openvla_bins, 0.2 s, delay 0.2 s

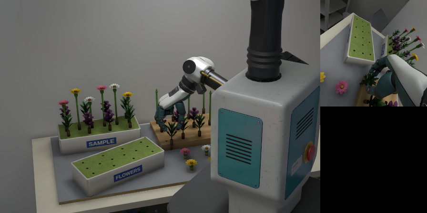R 37 65 1793, 3 89 45, -99 7 -9, 31, tips 15 21 125, 24 68 126, 6 67 125, -10 40 64, -21 39 57. Base. Camera 989, -2 -89 -46

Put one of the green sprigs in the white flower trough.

128 121 125 128 128 128 37 128 129 128 128 127 127 128 128 128 128 128 127 128 128 127 128 128 128
